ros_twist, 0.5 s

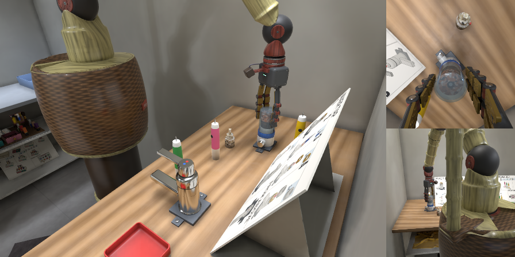R 669 -102 113, 0 0 -100, -36 93 0, 63. Base. Camera 515 -840 477, -13 87 -48, 99 11 -6

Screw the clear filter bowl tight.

twist: {linear: {x: 0.001, y: -0.001, z: -0.001}, angular: {x: 0.00, y: 0.01, z: 0.36}}
gripper: {position: 0.050}
cmd_vel: {linear: {x: 0.000, y: 0.000}, angular: {z: 0.000}}
